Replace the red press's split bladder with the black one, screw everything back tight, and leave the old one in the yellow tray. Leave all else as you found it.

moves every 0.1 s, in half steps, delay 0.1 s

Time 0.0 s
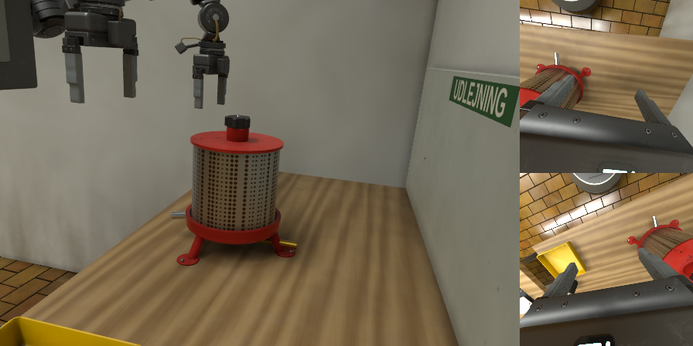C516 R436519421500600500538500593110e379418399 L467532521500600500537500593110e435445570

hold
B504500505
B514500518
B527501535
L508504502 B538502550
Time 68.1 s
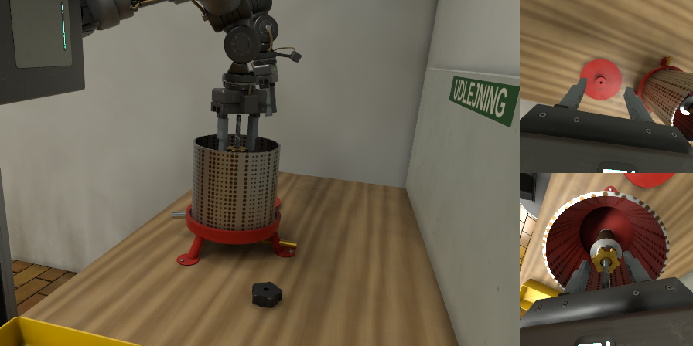C516 R490548463500600500586500551061e460448416 L508535529519598496482499402068e453446572

R500500500500610500500
R501500502500610500500
R500502500500610500500
R500502500500610500500
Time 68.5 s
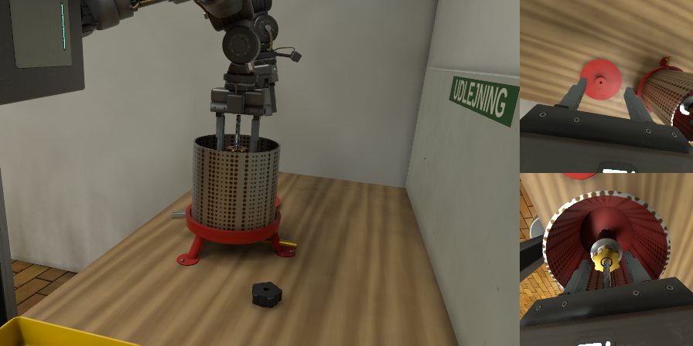C516 R490548463500600500594500465061e463456412 L508535529519598496482499402068e453446572

R500500500500610500500e506522492
R499500498500610500500e501506497
R499500498500610500500
R498500501500610500500e501500502
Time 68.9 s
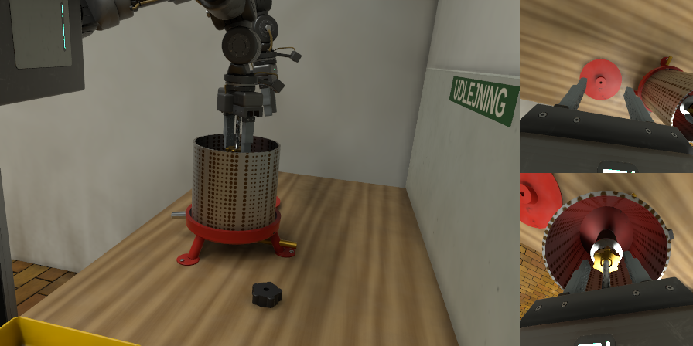C516 R490548463500600500540500408061e463459411 L508535529519598496482499402068e453446572

R498502501500610500500e499496503
R500500500500610500500e499496503
R500500500501612502500e500502500
R500500500501610502500e501502502
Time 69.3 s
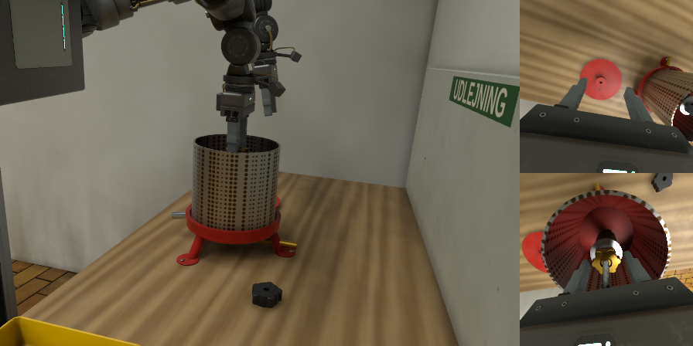C516 R490548463500600500462500408061e463458411 L508535529519598496482499402068e453446572

R500502500500610500500e499496503
R500500500500610500500
R499500498500612500500e501500502
R499502498500610500500e500500500
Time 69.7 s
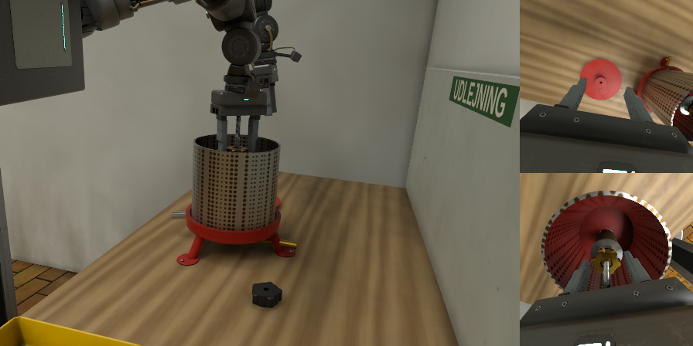C516 R490548463500600500407500464061e463459411 L508535529519598496482499402068e453446572

R498500501500608500500e499496503
R498500501501610502500
R500500500500612500500e501502502
R500502500500612500500e499496503
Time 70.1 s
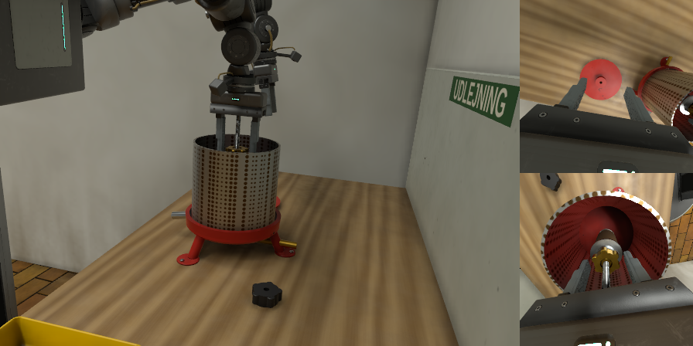C516 R489548463500600500409500542061e464459411 L508535529519598496482499402068e453446572

R500500500500610500500e499494503
R498500501501610502500
R499500498500588500500
R501502497500544500500
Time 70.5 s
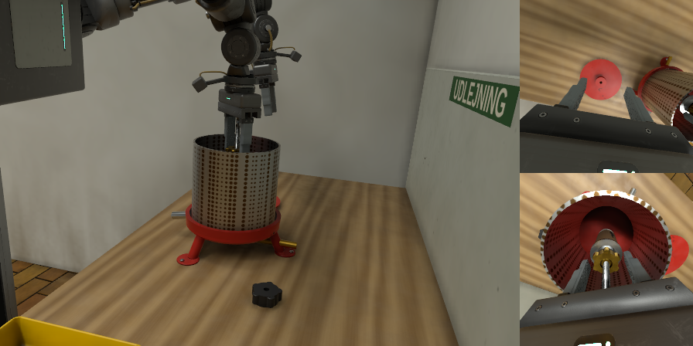C516 R489549463500600500466500594061e464461411 L508535529519598496482499402068e453446572

hold
hold
R498500501500500500500
hold
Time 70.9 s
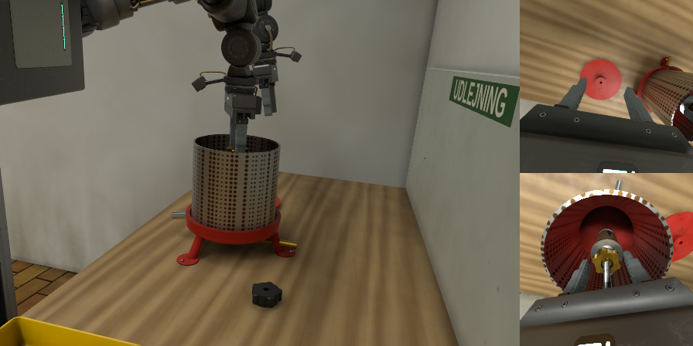C516 R490549463500600500476500597061e464461411 L508535529519598496482499402068e453446572

hold
R500500500500500500460
R500500500500500500460
R500500500500500500460
R500500500500500500460
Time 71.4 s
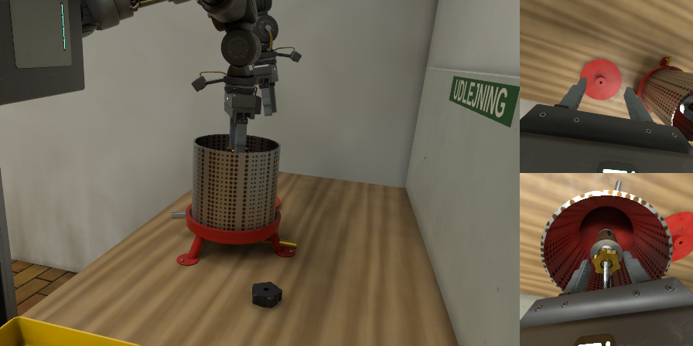C516 R490549463500600500477500597052e464461411 L508535529519598496482499402068e453446572

R500500500500500500490
R500500500500500500490
R500498500500476500490
R500498500500432500500e495480504
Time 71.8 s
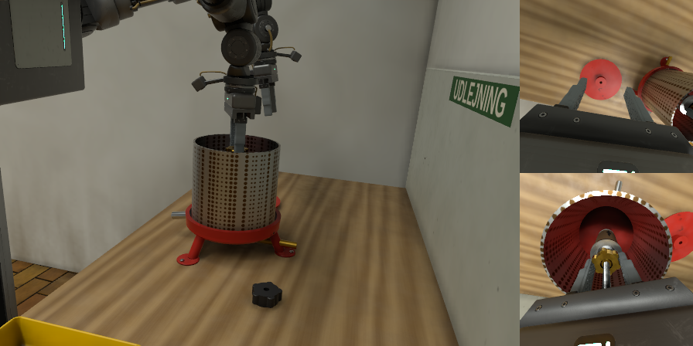C516 R490549463500600500471500596044e464461411 L508535529519598496482499402068e453446572

R500498500500402500500
R500498500500390500500e492472509
R500498500500390500500
R500498500500390500500e489468512
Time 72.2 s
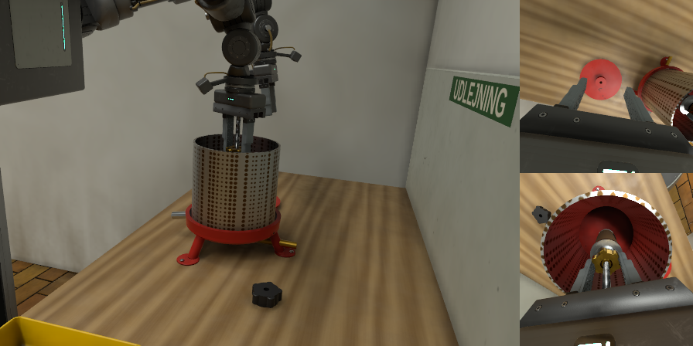C516 R490549463500600500413500549044e463456413 L508535529519598496482500402068e453446572

R500498500500390500500
R500498500500390500500
R500496500500390500500
R500496500500390500500e488470515
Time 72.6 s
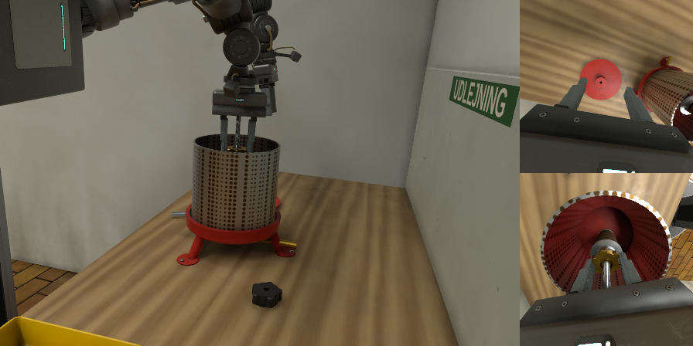C516 R490549463500600500404500472044e461450415 L508535529519598496482499402068e453446572

R500496500500390500500e491478510
R498496501500388500500
R498496501500388500500e497496499
R498496501500390500500
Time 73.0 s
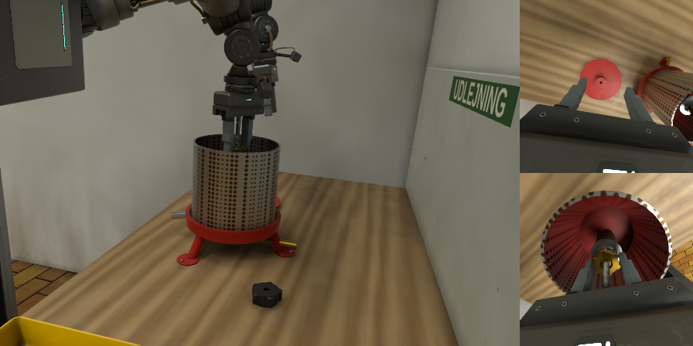C516 R490549463500600500454500411044e459447417 L509535529519598496482499402068e453446572

R498496501500390500500e499498498
R498496501502390499500e503502495
R498494501500390500500e501500496
R497494499500390500500e499498498
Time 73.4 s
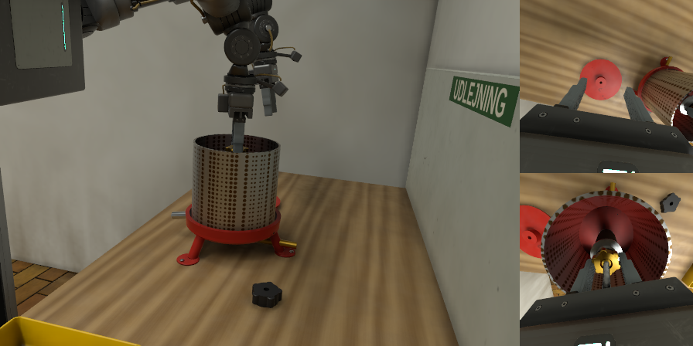C516 R490548463500600500532500405044e459447417 L509535529519598496482499402068e453446572

R497494499500388500500e501498496
R499494498500388500500e499496498
R499494498500390500500e498494501
R499494498500392500500e497496499
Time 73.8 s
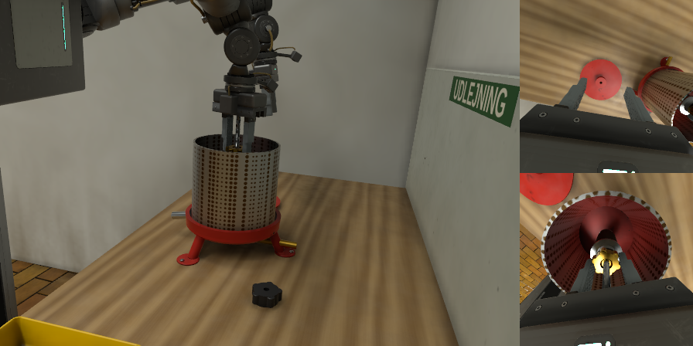C516 R490548463500600500586500449044e459447417 L509535529519598496482499402068e453446572

R499494498500390500500e499498498
R499494498500390500500e499496498
R499492498500390500500e499496498
R500492500500388500500e496492501
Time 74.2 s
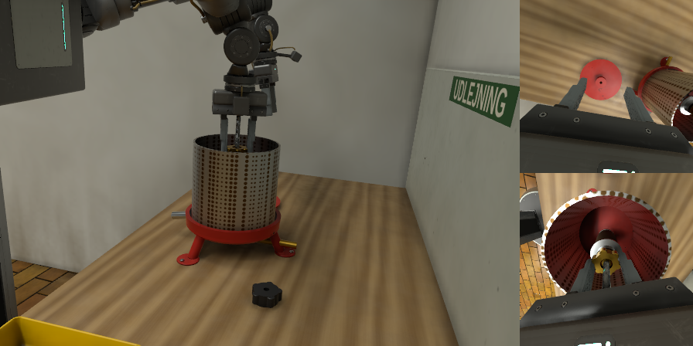C516 R490548463500600500593500536044e459447417 L509535529519598496482499402068e453446572

R500492500500414500500e496492501
R500492500500456500500e498496501
hold
hold
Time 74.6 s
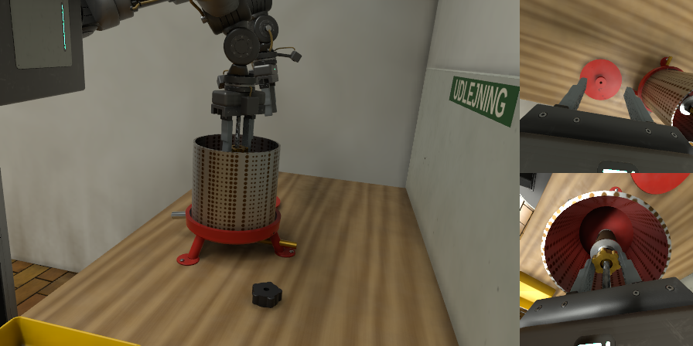C516 R490548463500600500572500569044e459447417 L509535529519598496482499402068e453446572

hold
R499492498500500500517
hold
hold
hold
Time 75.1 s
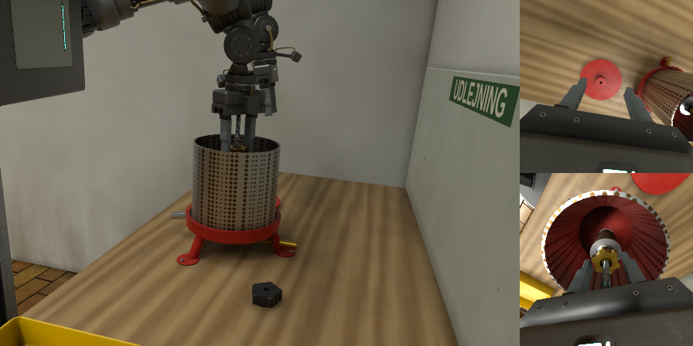C516 R490547463500600500572500569061e459446417 L508535529519598496482499402068e453446572

R498502501
hold
R500502500500524500500
R500500500500568500500
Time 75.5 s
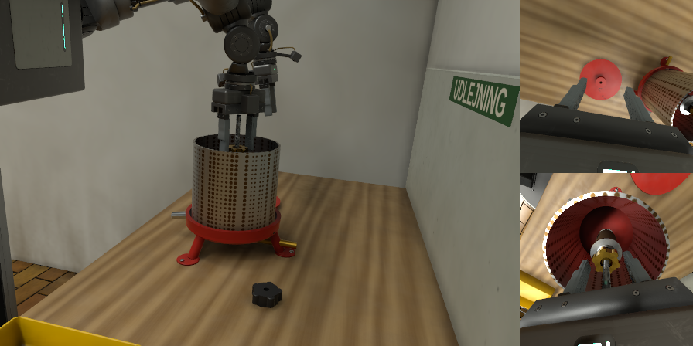C516 R490547463500600500576500565061e459447417 L509535529519598496482499402068e453446572

R498500501500598500500
R497502499500608500500
R500502500500610500500
R502500499500612500500
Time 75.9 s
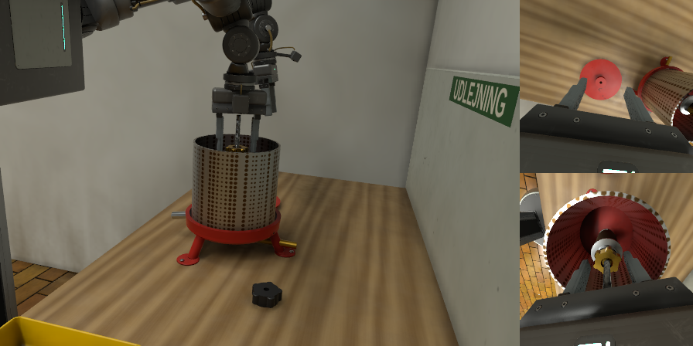C516 R490548463500600500600500495061e461452414 L508535529519598496482500402068e453446572

R500500500500610500500
R498500501500612500500
R498502501500610500500
R499502498500610500500e503508495
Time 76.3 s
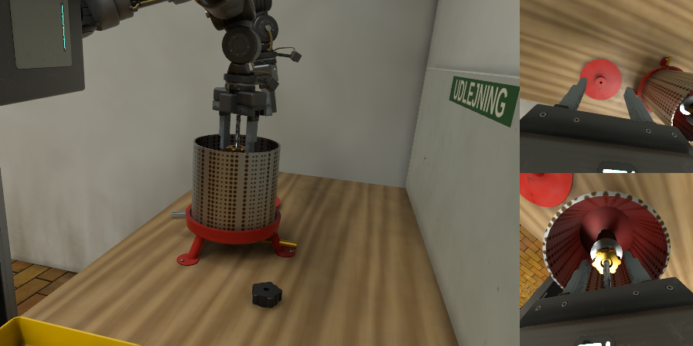C516 R489548463500600500565500424061e463458412 L508535529519598496482499402068e453446572

R499500498500610500500
R500500500500608500500e500498500
R500502500500608500500e500500500
R500500500500610500500e499494503
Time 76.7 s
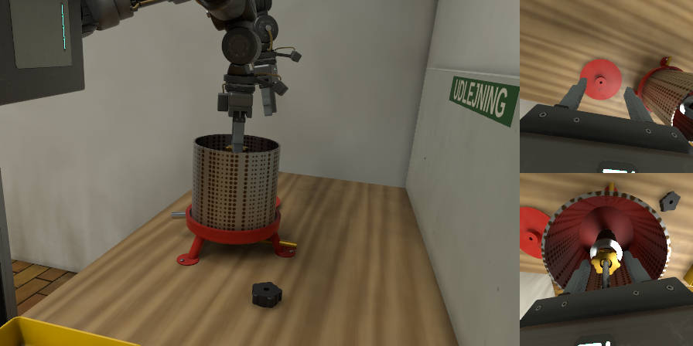C516 R490548463500600500501500400061e463459411 L508535529519598496482499402068e453446572

R498500501500610500500
R500500500500610500500e500500500
R500502500500612500500e499498503
R500500500500610500500e498496501
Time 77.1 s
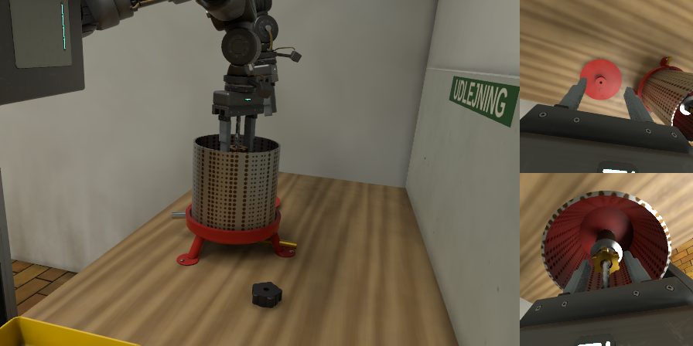C516 R490548463500600500422500438061e463458411 L508535529519598496482500402068e453446572

R498500501500610500500e500502500
R500500500500610500500e501502496
R500500500501612502500e500498500
R499502498501610502500e501502502
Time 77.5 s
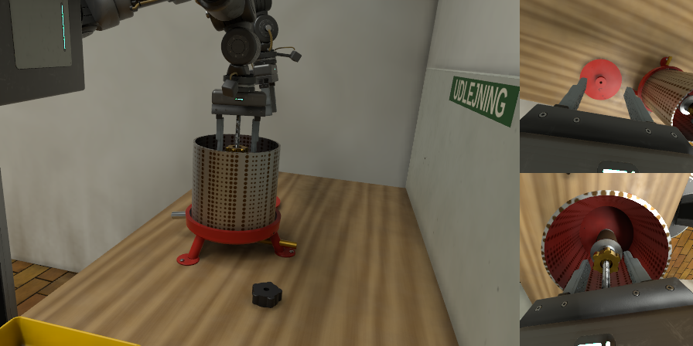C516 R490548463500600500401500513061e463459411 L508535529519598496482499402068e453446572

R500500500500610500500e500500500
R500500500500610500500e501504497
R500500500500610500500e500500500
R497502499500610500500e501506497
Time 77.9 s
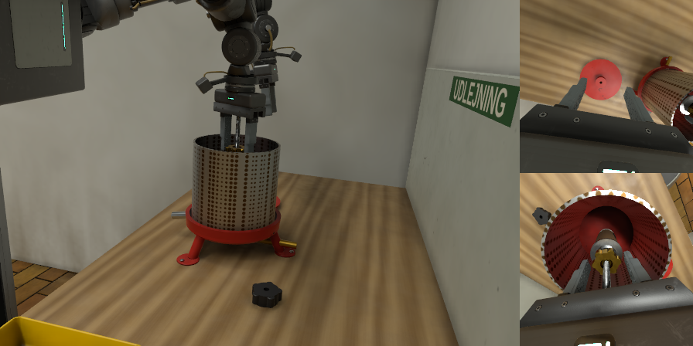C516 R490549463500600500441500581061e464459411 L508535529519598496482499402068e453446572

R498500501500586500500
R500500500500544500500
hold
hold
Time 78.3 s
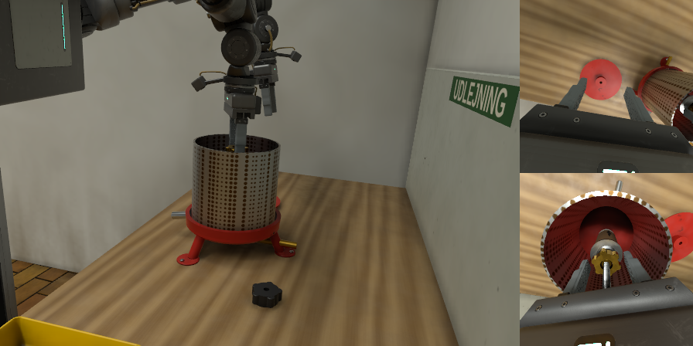C516 R490549463500600500477500597061e464461411 L508535529519598496482499402068e453446572

hold
R500500500500500500460
R500500500500500500460
R500500500500500500460
R499500498500500500460
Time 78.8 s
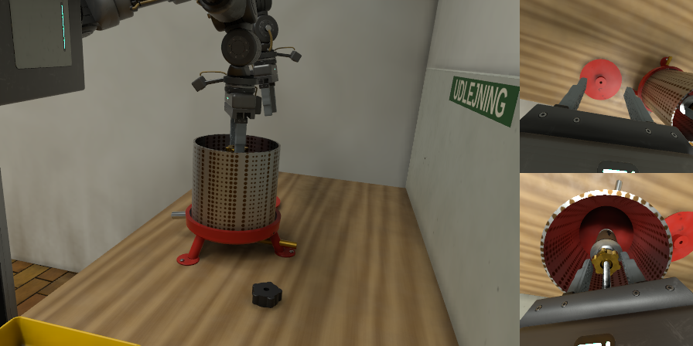C516 R490549463500600500477500597044e464461411 L508535529519598496482499402068e453446572

R499500498500500500490
R499500498500500500490
R500498500500476500490
R500498500500432500500e495480504
R500498500500402500500
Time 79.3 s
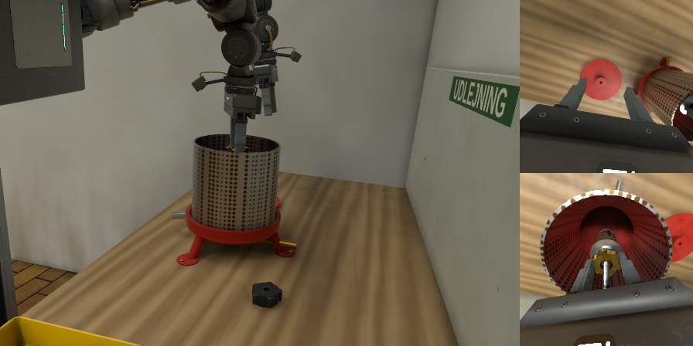C516 R490549463500600500464500593044e464459412 L508535529519598496482499402068e453446572

R500498500500392500500
R500498500500390500500e490468508
R499498498500388500500
R499498498500390500500
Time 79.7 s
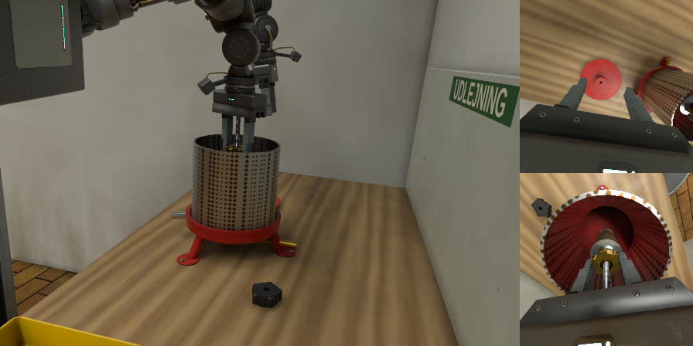C516 R490549463500600500409500541044e462453414 L508535529519598496482499402068e453446572

R499498498500390500500
R500496500500390500500e488470515
R500496500500388500500
R500496500500390500500e494484506
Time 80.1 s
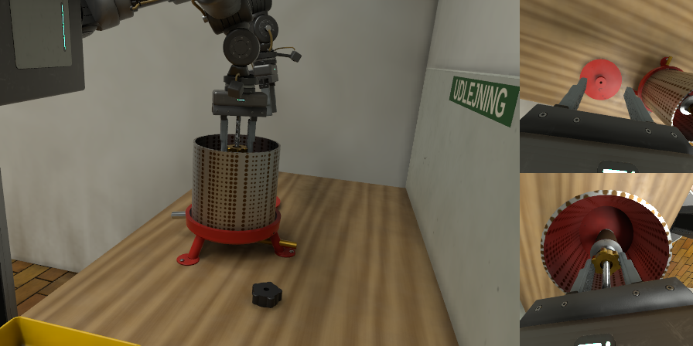C516 R490549463500600500407500462044e460448417 L508535529519598496482499402068e453446572

R500496500500390500500e498496501
R500496500500388500500
R500496500500390500500e498496501
R500496500500390500500e501500496
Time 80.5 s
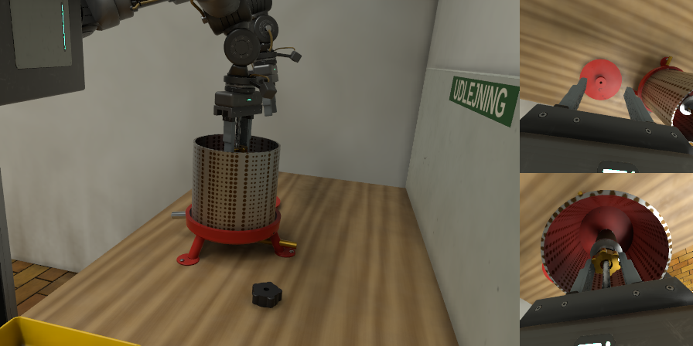C516 R490549463500600500464500407044e459447417 L508535529519598496482500402068e453446572

R500496500500390500500e499498498
R500494500500390500500e498496501
R500494500500390500500e499498496
R500494500500390500500e499498498
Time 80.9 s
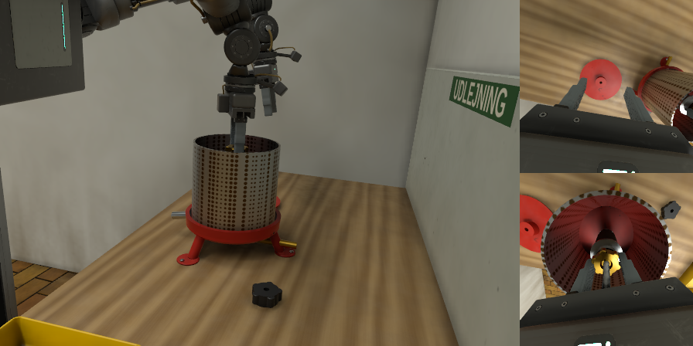C516 R490548463500600500542500409044e459447417 L509535529519598496482499402068e453446572

R500494500500390500500e499496498
R500494500500388500500
R500494500500390500500e498496501
R500494500500390500500e501502496
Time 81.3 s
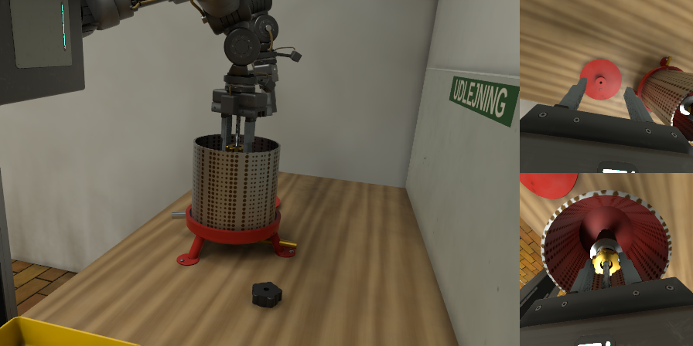C516 R490548463500600500594500467044e459447417 L508535529519598496482500402068e453446572

R500494500500390500500e499496496
R500492500500388500500e497494499
R500492500500390500500e497494499
R500492500500414500500e499498496
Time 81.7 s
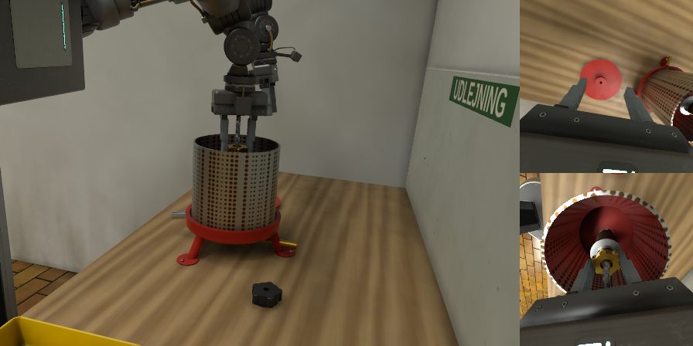C516 R490548463500600500589500545044e459447417 L509535529519598496482499402068e453446572

R498492501500456500500
hold
hold
hold
